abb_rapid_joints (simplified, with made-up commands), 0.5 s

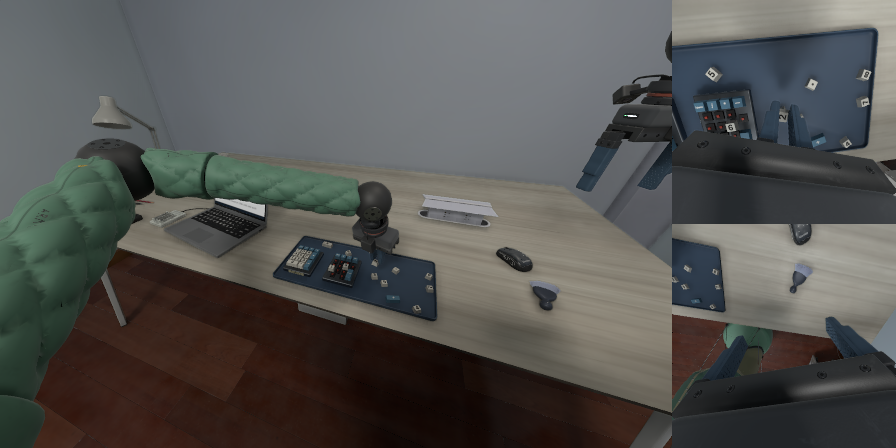R joints 19 113 4 120 120 -98 29, 491 -531 1091, 0 0 -100, 0 -100 0, 110. L joints 101 19 -99 115 83 -70 57, 636 -158 820, 21 -20 -96, -66 -75 1, 14. Torso joints 456. Camera 149 -10 1238, 85 -5 -53, -6 -100 0
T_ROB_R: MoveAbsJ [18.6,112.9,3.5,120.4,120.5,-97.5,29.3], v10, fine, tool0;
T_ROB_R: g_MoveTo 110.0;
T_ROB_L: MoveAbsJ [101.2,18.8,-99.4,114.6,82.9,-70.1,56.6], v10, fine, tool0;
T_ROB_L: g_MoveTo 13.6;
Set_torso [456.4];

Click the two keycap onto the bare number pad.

T_ROB_R: MoveAbsJ [18.7,112.8,3.4,120.3,120.4,-97.6,29.3], v10, fine, tool0;
T_ROB_L: MoveAbsJ [97.4,29.0,-96.4,115.2,96.7,-67.7,-6.4], v150, fine, tool0;
T_ROB_L: g_MoveTo 0.3;
